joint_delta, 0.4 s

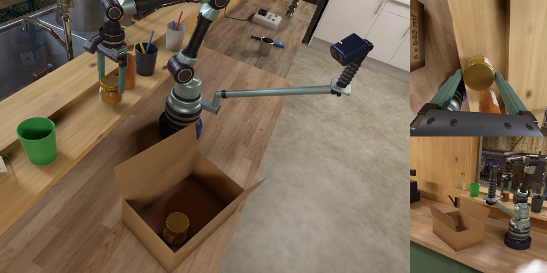R joints 41 -23 125 76 151, 203 -178 1177, 2 -2 -100, -20 -98 1, 73. Camera 857 298 1762, -71 -16 -69, -39 90 20

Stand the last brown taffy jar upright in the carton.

R331531426540499495
